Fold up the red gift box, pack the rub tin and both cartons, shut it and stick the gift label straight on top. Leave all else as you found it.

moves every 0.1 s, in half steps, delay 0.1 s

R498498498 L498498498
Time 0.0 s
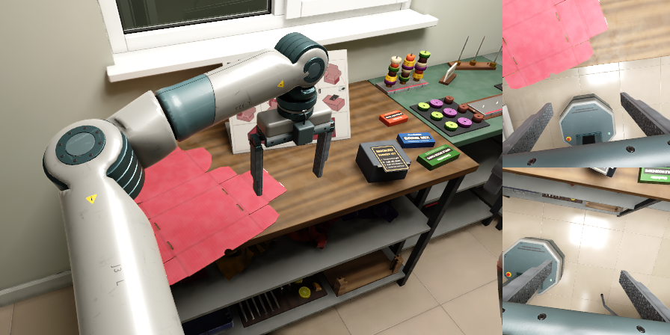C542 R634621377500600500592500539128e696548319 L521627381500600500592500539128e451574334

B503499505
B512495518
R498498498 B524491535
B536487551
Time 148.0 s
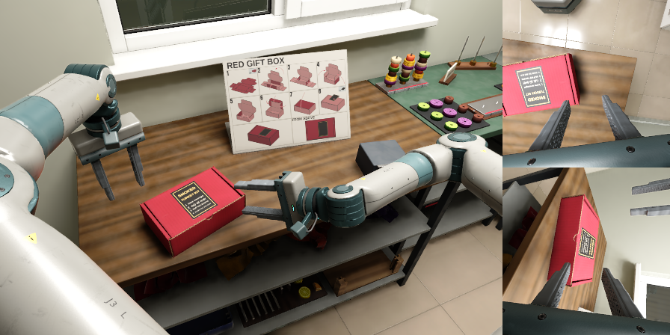C542 R495656399421540546474409533060e624630406 L430640390498600503421501438060e436561303

hold
hold
hold
hold
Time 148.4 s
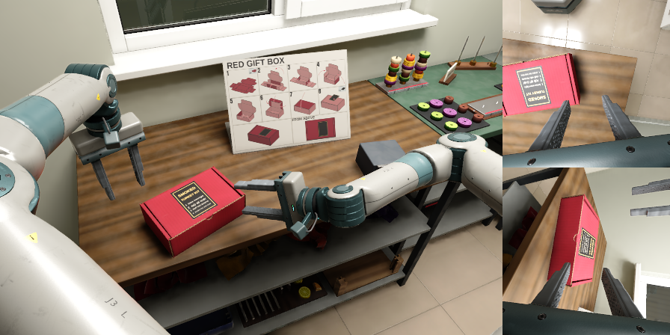C542 R495656399421540546474409533060e624630406 L430641390498600503421501438060e436561303

hold
hold
hold
hold
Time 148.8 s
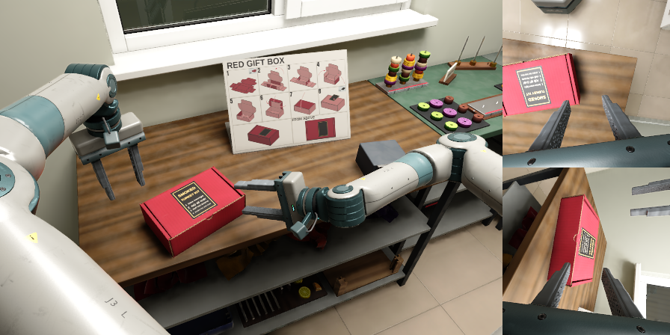C542 R495656399421540546474409533060e624630406 L430641390498600503421501438060e436561303

done
